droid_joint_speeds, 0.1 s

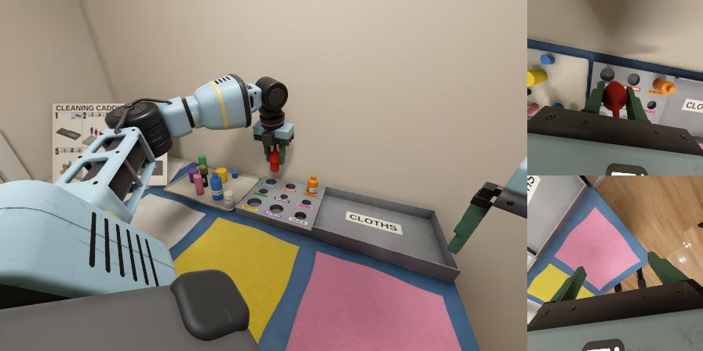R joints 149 7 -92 77 -65 97 -109, 498 19 203, 0 0 -100, 0 -100 0, 110. L joints -29 113 70 80 91 -89 39, 561 537 128, 20 10 -98, 46 -89 0, 36. Torso joints 331. Base. Head 55 30. Camera 190 74 407, 50 71 -50, 82 -57 0

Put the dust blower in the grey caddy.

[0.00, 0.00, 0.00, 0.00, 0.00, 0.00, 0.00, 0.00, -0.23, 0.37, -0.09, -0.16, 0.03, 0.26, 0.26, 0.69, 0.000, 0.000, 0.000, 0.00, 0.00, 0.00]
